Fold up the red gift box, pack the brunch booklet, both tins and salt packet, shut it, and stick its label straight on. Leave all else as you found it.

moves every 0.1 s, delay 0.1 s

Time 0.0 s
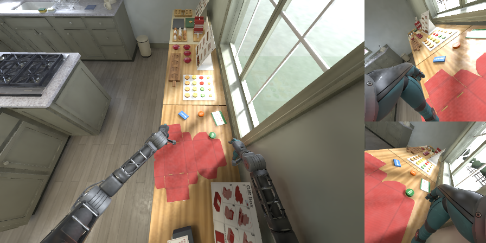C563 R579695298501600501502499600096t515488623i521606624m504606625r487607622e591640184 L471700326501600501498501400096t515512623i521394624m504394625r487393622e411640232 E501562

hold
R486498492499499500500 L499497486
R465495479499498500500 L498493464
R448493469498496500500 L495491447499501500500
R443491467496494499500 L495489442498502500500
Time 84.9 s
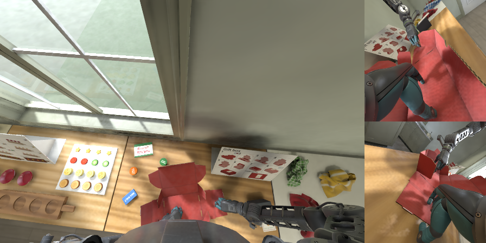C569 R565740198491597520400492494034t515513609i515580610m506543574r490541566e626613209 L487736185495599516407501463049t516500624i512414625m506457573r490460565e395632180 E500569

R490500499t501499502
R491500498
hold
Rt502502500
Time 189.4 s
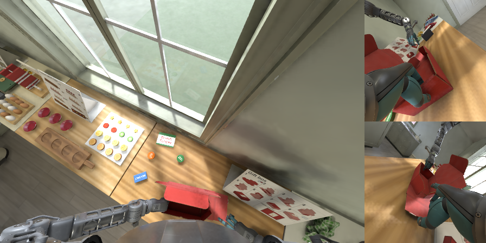C569 R575724175491595528410480538066t519529624i527644597m505575611r488567604e631605185 L472728200517597519402514514000t515466623i517448625m507455563r490457555e377621194 E500569

R498516501m500508502r500507503
R498516501m499508502r500507502
R497515501m499508501r500507502
R498515501m500508501r499507502
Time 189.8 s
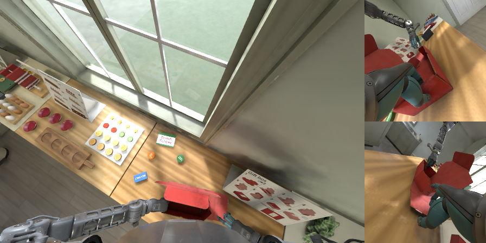C569 R574730176491596528410480538070t519529624i527644597m505584614r488574608e628609185 L472728200517597519402514514000t515466623i517448625m507455563r490457555e377621194 E500569

R497515501m500508501r499507501
R492509503m500508501r499508501
R488503505m500508500r500508501
R488500509500499500500m500508500r500508501
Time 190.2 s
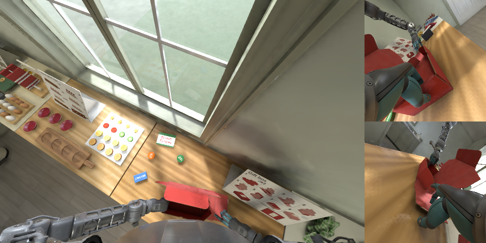C569 R573736176491596528410481538075t518529624i527644597m505594615r487584609e625614184 L472728200517597519402514514000t515466623i517448625m507455563r490457555e377621194 E500569

R490499512500498500500m500508500r500508500
R491497513499496498500m500508499r499508500
R490496512498493496500m500509499r499508500
R489493512498491493500m500509499r499508499
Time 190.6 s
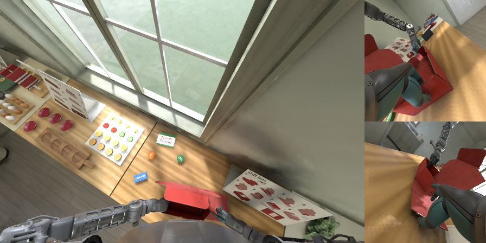C569 R568736180492596527408482536081t519528624i526644597m505605615r486594610e626614186 L472728200517597519402514514000t515466623i517448625m507455563r490457555e377621194 E500569

R488491511498491490500m500507499r500508499
R488491508497493490500t500503500m500505499r500508499
R489492506498495492500t501506500m500504500r500506499
R491492505498497492500t502511499r499505500
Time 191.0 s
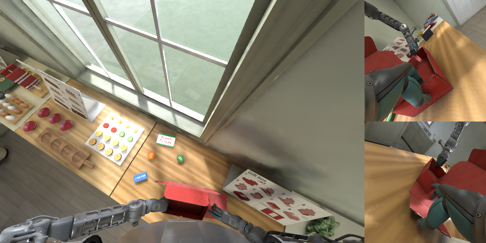C569 R566732189501597523403496524090t518524625i526644597m504615614r486605610e631608191 L474728204517597519402514514000t515466623i517448625m507455563r490457555e378621199 E500569

R491492505498497492500t503515498m500503500r499504500
R490492504499498492500t502511498i501501499m500503500
R490492503499500492500i501502497r500503500
R491492502498501492500t501507499m500503500r500503500
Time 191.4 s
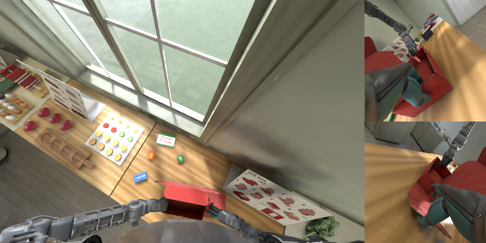C569 R563728191512597521402508519085t521531625i527644597m504619614r485611609e632605188 L474728205517597519402514514000t515466623i517448625m507455563r490457555e378621199 E500569

R492491503498500491500t501508499i500502497r500503500
R490489503498500487500t501508499m500502500r500503500
R488486502497501483500t501508498i499500500m500502500
R485485501496501483500t501507498i498498502m500502500r500503500
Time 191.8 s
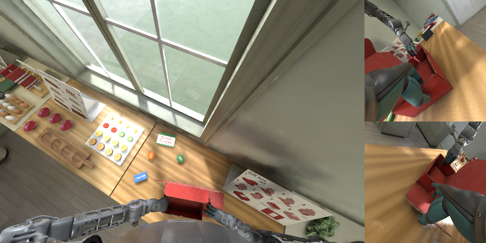C569 R560723192526595518404522519082t522536624i527645594m504622614r485614609e632606188 L474728205516597519402514514000t515466623i517448625m507455563r490457555e378621199 E500569

R484485502496500484500t501507498i498496504m500502500
R483485502497500486500t501507498i499496504m500502500r500503500
R481485502498500489500t502507498i501498503m500502500r500503500
R479487502
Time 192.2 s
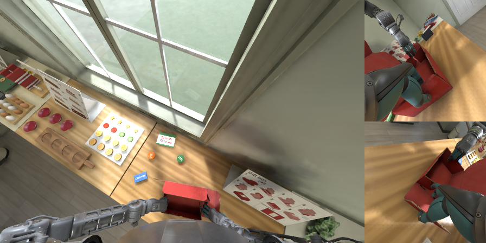C569 R553718188547587514412544518076t523541623i525641599m504624614r485618609e625613183 L471729200516597519402514514000t515466623i517448625m507455562r490457555e376621194 E500569

R476488503500500501500
R475490504501500505500
R474492504501500507500
R474494504502501511500
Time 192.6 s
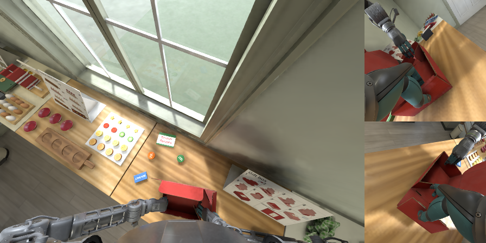C569 R543713190548587514413545517075t525543623i526640601m504626614r484620609e621618181 L471729200516597519402514514000t515468624i517449624m507455563r490457555e376621194 E500569

R475497505503500515500i500503496m500502500r500503500
R476500505503500517500
R477502505504500518500m500502500r500503499
R479507504504500518500m500502500r500503499
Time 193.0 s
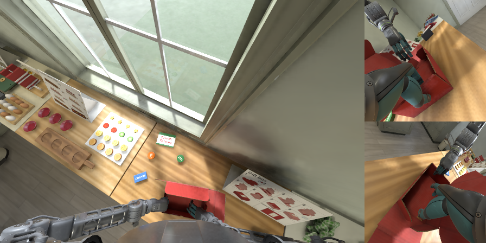C569 R531711192529594517405526519073t525547622i526642598m504627614r484623609e620619181 L472729200517597519402514514000t515467623i517448625m507455563r490457555e377621194 E500569

R484513502503500516500m500503500r500503499
R491517501502499512500r500503499
R498519500501499507500m500503500r500503499
R501513501m500503499
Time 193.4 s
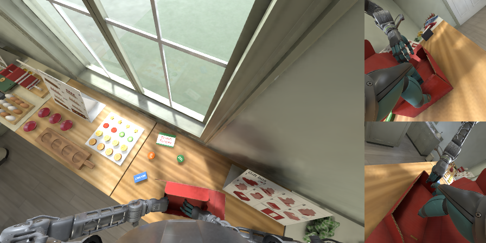C569 R523716193507597522402503519075t525547621i526643597m504631614r484626608e619620180 L472729200517597519402514514000t515467623i517448625m507455563r490457555e377621194 E500569

Rm500503499r499502499
Rm500503499r499502499
Rm500503499
Rm500503499r500502500
Rm500503499r500502500
Rt500494502m500503499
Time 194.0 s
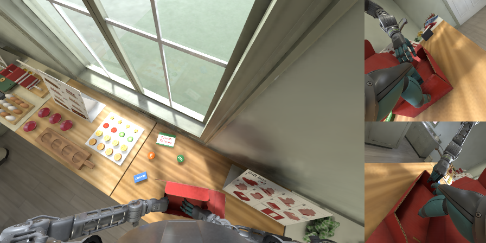C569 R523719193505597522402500519078t525547621i526643597m504637612r483631607e618620179 L472729200517597519402514514000t515467623i517448625m507455563r490457555e377621194 E500569

Rt500493502m500503499r500503499
Rt500493502m500503499r500503498
Rt500493502m500503499r500503498
Rt500493501m500503498r500503498
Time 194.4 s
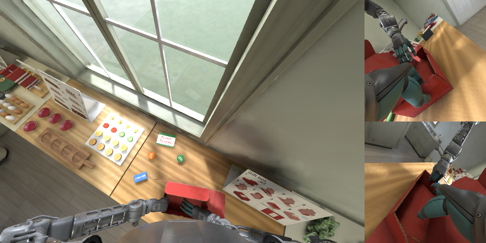C569 R523719193505597522402500519087t525540623i526643597m504641611r483634605e618620179 L472729200517597519402514514000t515467623i517448625m507455563r490457555e377621194 E500569

Rt500494501m500503498
Rt500494501m500503498r500502499
Rt499493501r500502499
Rt499492501m500502499r500502499
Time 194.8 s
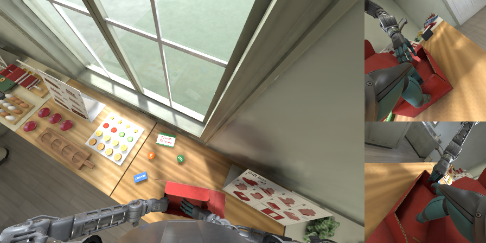C569 R523719193505597522402500519096t525532626i526643597m504645608r483637603e618620179 L472729200517597519402514514000t515467623i517448625m507455563r490457555e377621194 E500569

Rt489493501m500502499r500502498
Rt496493501m500502498r500503498
Rt500493501m500503498
Rt500495501r500502499
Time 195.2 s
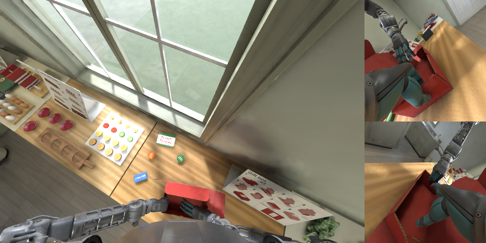C569 R523719193505597522402500519096t520521627i526643597m504648606r483641601e618620179 L472729200517597519402514514000t515467623i517448625m507455563r490457555e377621194 E500569

R502494500t501498500m500502499r499503498
R506484501t497498500m500503497r499503497
R509481504t496498500m500503497
R510485508502499500500t498498500r500501498
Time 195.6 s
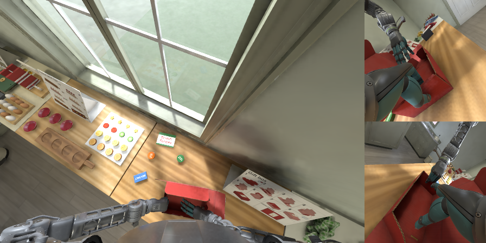C569 R524715194505597522402500519096t519518628i526643597m504652604r482644598e620618179 L472729200517597519402514514000t515467623i517448625m507455563r490457555e377621194 E500569

R511493512503497500500t497498500r500501499
R512499515504496499500t497498500
R512503518505495499500t497498500
R512504518506495499500t497498500
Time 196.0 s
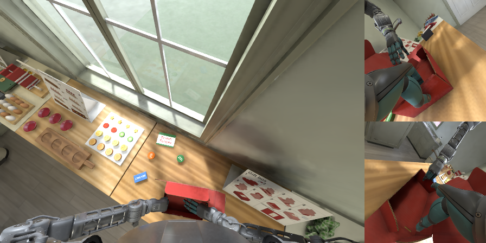C569 R529712200504596527401500514096t514516628i526643597m504653602r482645597e625614183 L472729200517597519402514514000t515467623i517448625m507455563r490457555e376621194 E500569

R513505518506495499500t498497500
R513504517505495500500
R511503514504496500500t500497499
R505502506
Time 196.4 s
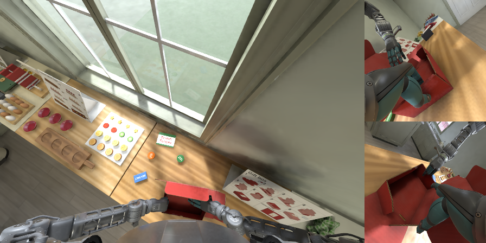C569 R535714208502594535400500507096t512513628i526643597m504653602r482645597e627612186 L472729200517597519402514514000t515467623i517449625m507455563r490457555e377621194 E500569

Rt500497499
Rt500497500
Rt501497500
R496501500t500497500
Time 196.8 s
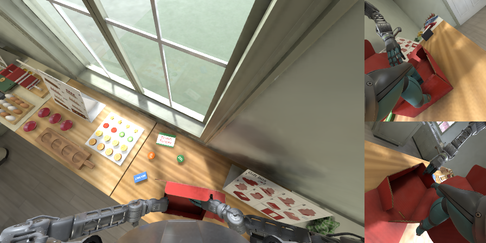C569 R535714208502593536400500506096t512509627i526643597m504653602r482645597e627612186 L472729200517597519402514514000t515467623i517448625m507455563r490457555e377621194 E500569

R491502499499500500500t499499500
R489504499
R491506499499500499500t499501500e494510506
R495508500t500501500
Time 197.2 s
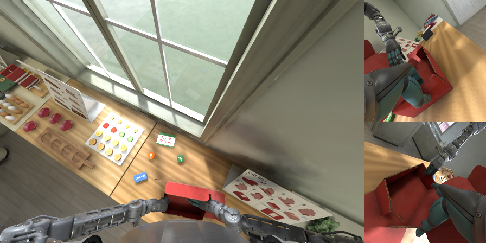C569 R532716208502594535400500506096t511508627i526643597m504653602r482645597e626614186 L472729200517597519402514514000t515467623i517448625m507455563r490457555e377621194 E500569

R498508500
R500507497
R500506497
R499506496
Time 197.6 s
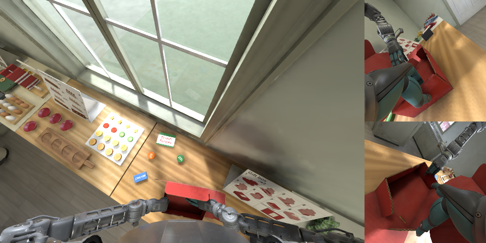C569 R531719207503594534400501506096t512509627i526643597m504653602r482645597e624617187 L472729200517597519402514514000t515467623i517448625m507455563r490457555e377621194 E500569

R499506496t501497500
R500505497
hold
Rt506500500
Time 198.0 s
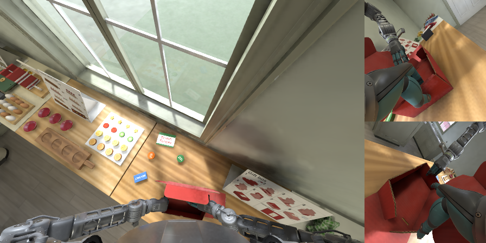C569 R530720206503594534400501506096t508505626i526643597m504653602r482645597e623618186 L472729200517597519402514514000t515467623i517448625m507455563r490457555e377622194 E500569

Rt507500500
Rt505500500
Rt501501500
R501500500t500502501
R502490498t500502501
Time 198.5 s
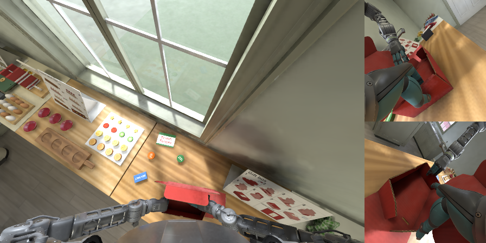C569 R530721206503594534400501506096t510504626i526643597m504653602r482645597e623618186 L472729200517597519402514514000t515467623i517448625m507455563r490457555e377621194 E500569

R505481496500500501500t502502501
R513482492499501502500t504499500
R521488489498502503500t501499500
R530496485498504504500t499500500
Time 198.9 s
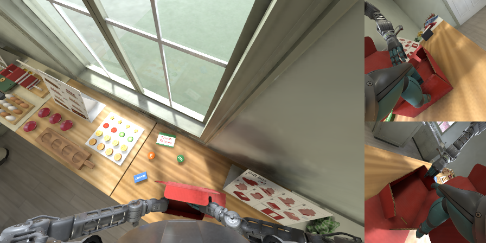C569 R533715204502594534400500507096t511505627i526643597m504653602r482645597e626613185 L472729200517597519402514514000t515467623i517448625m507455563r490457555e377621194 E500569

R535501483497504504500
R531503484497503504500e510480497
R524502490498503503500t499500500
R520502490498503503500
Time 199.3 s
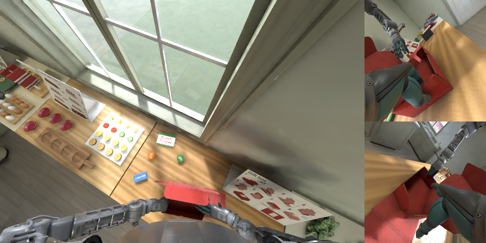C569 R548713202498595530401494512096t510505627i526643597m504653602r482645597e633602186 L474728205517597519402514514000t515467623i517449625m507455563r490457555e378621199 E500569

R521502489498503503500
R527502487498503503500
R535503484498504504500
R540503481497505505500
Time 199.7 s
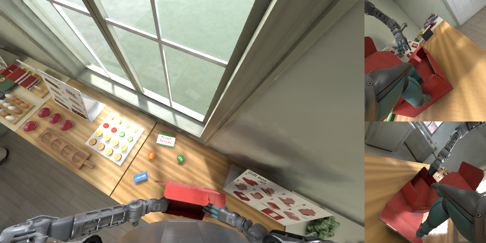C569 R556715192495596527402491516096t510505627i526643597m504653602r482645597e635598186 L472729200517597519402514514000t515467623i517448625m507455563r490457555e377622194 E500569

R538503482496505505500
R524502488497503503500
R509501495499501501500
hold
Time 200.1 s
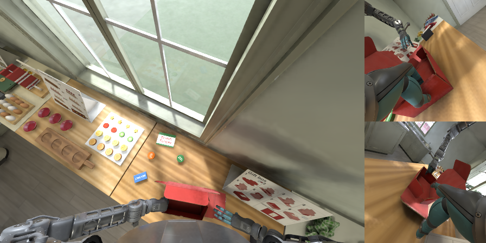C569 R571716185490597524404485522096t510505627i526643597m504653602r482645597e637594190 L472729200517597519402514514000t515467623i517449625m507455563r490457555e376621194 E500569

hold
Rt503497499
hold
Rt501501500
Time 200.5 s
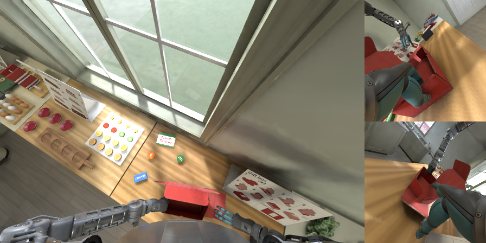C569 R571716185490597524404485523096t511503626i526643597m504653602r482645597e637594190 L472729200517597519402514514000t515467623i517448625m507455563r490457555e377621194 E500569

Rt500504501
Rt501503501
Rt500503501
Rt499503500
Rt499503500
hold
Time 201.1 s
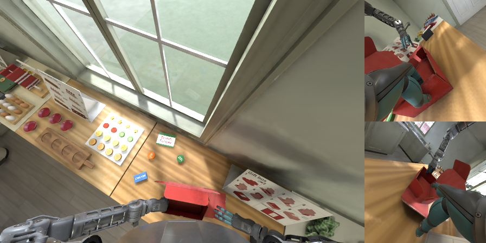C569 R571716185491597524404485523096t511508627i526643597m504653602r482645597e637594190 L472729200517597519402514514000t515467623i517448625m507455563r490457555e377621194 E500569

Rt500499500
hold
Rt500499500
Rt504497500m500494506
Rt504497500m500493508
Rt504501500m500492507
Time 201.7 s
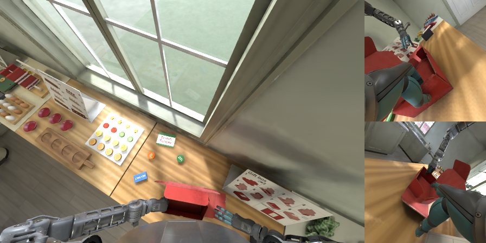C569 R571716185491597524404485523096t514506627i526643597m504650606r482645597e637594190 L472729200517597519402514514000t515467623i517448625m507455563r490457555e377621194 E500569

Rt505503500m500494506
Rm500496503
Rt502500500m500496503
Rt501498500m500498501
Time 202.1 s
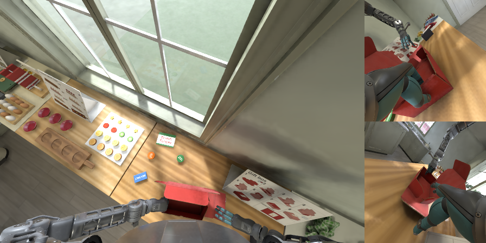C569 R571716185491597524404485523096t519508627i526643597m504642613r482645597e637594190 L472729200517597519402514514000t515467623i517448625m507455563r490457555e377621194 E500569

Rt501498500m500498501
Rm500498501
Rt502500500m500497501
Rm500497501
Rm500498501
Rt502500500
R500502500
R499512501500503499500t502500500
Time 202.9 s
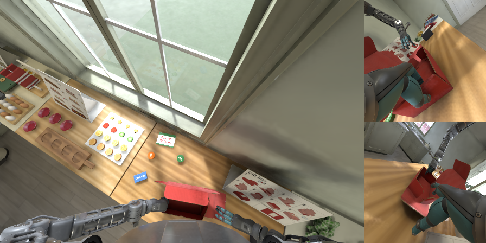C569 R571716185491597524404485523096t522506627i526643597m504637616r482645597e637594190 L472729200517597519402514514000t515467623i517448625m507455563r490457555e377621194 E500569

R498522501499506498500t502500500
R498526501499506497500
R499525502499505496500t502500500
R498524501
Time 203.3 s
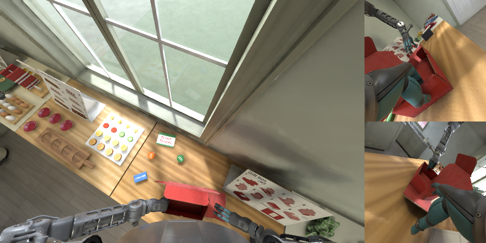C569 R570724185494597523405488529096t524506627i526643597m504636616r482645597e634600186 L472729200517597519402514514000t515467623i517448625m507455563r490457555e377621194 E500569

R497522500499501498500t502500500
R494518500499500498500
R492514502t502500500
R488508502500500499500
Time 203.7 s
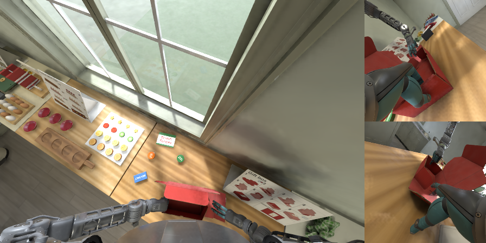C569 R569733186499597522406491532096t526506627i526643597m504636616r482645597e629608184 L472729200517597519402514514000t515467623i517448625m507455563r490457555e377621194 E500569

R484502502t502500500
R482499501500500499500
R482498503499500498500t502500500
R482496502498500495500t501501500e495499482
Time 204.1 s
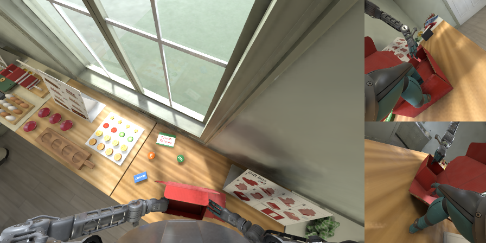C569 R563735187500597522405493532096t528506627i526643597m504636616r482645597e627611182 L472729200517597519402514514000t515467623i517448625m507455563r490457555e377621194 E500569

R483494502498500493500
R487493500498500493500t502497499r500501499
R491493501498500493500t501497500i501499502r501502497
R492494501498500493500i501498503
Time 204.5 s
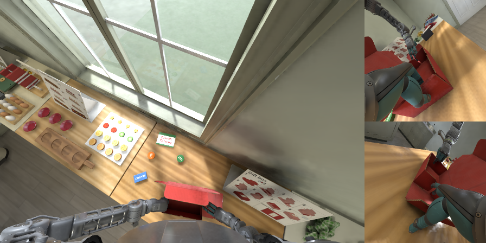C569 R556733187508598519405502532096t530506627i526643597m504636616r482645597e624609173 L472728200517597519402514514000t515467623i517448625m507455563r490457555e376621194 E500569

R491493502498500492500t502499499r501502496e493498485
R489491502498500490500t506499499i501500500r500500499e498502500
R488489501497500488500t503499499i500503496r500499501
R489489502496499487500t500499500i500503496r499498504
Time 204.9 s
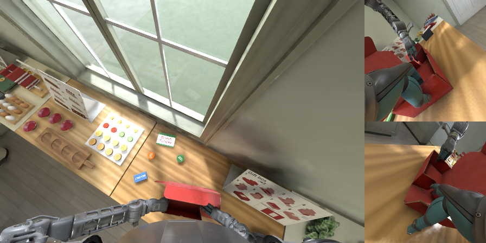C569 R555729192520597516406514532096t533503626i527641600m504636616r483646595e624608173 L474728205517597519402514514000t515467623i517448625m507455563r490457555e378621199 E500569

R489490500495499487500t501498500i499502497r499498504
R493493500t501498500i499503496r499497504
R498497499499500497500t503498499r499500499
hold
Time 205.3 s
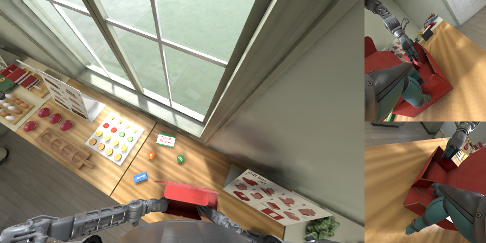C569 R549726188535593510410530530096t535501626i526643597m504636616r482643600e621613172 L472729200517597519402514514000t515467623i517448625m507455563r490457555e377622194 E500569

Rt494499500i501498503r501503497
Rt489500501i502497503r502504495
Rt490500501i504497504
Rt498499500i503497503r502503496
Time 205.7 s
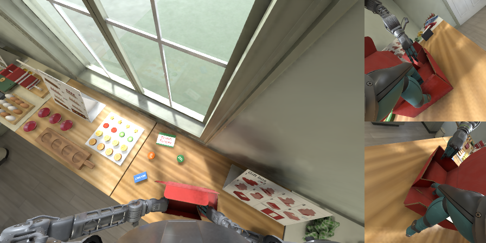C569 R549725187536593510410531530096t530499626i526643597m504636616r483646597e621613172 L472729200517597519402514514000t515467623i517448625m507455563r490457555e377621194 E500569

Rt504498500i502498503r500503496
R501500500t504498499i500501499r498503497
R505500499t504498499i497504496r496502497
R510499498t504498499i495505494r495502497
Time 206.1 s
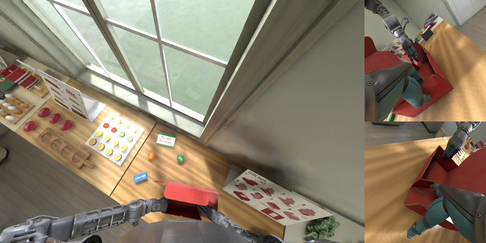C569 R550725187536593510410531530096t530498626i529640601m504636616r484647596e621613172 L472729200517597519402514514000t515467623i517448625m507455563r490457555e377621194 E500569

R513498498t501499500i495504495r495502497
R512498499t499500500r497502497
R512497499t496500500i501502497r500502496
R511495498t496500500i504501499r504503496
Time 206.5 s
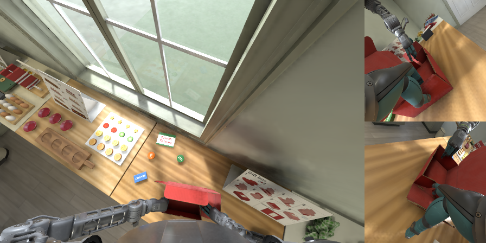C569 R554725187536593510410531530096t532496625i523645595m504636616r478649593e624610173 L472729200517597519402514514000t515467623i517448625m507455563r490457555e377621194 E500569

R508490498t497500500i504499501r507503496
R505485499t498500500i502498503r503501499
R503481499r500498503
R503477499i500499501r498497504
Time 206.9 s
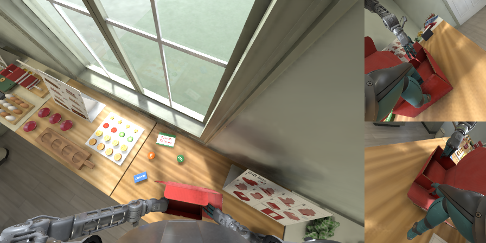C569 R558721186536593510410531530096t528496625i527645596m504636616r484651589e627605174 L472729200517597519402514514000t515467623i517448625m507455563r490457555e377621194 E500569

R502472499i500501498
R502468498t499500500i500501498r499498502
R502467497i500499500r500497504
R501470497
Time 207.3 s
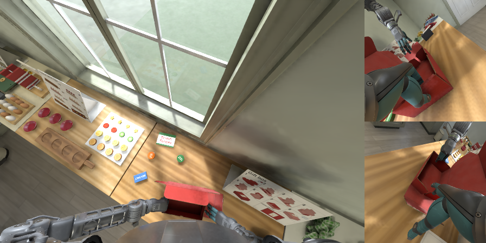C569 R559709185535593510410531530096t527496625i527645595m504636616r482648594e632597177 L472729200517597519402514514000t515467623i517448625m507455563r490457555e377622194 E500569

R500482499t499500500i500499501
Ri500499501
Rt499500500
Rt499500500i500500501
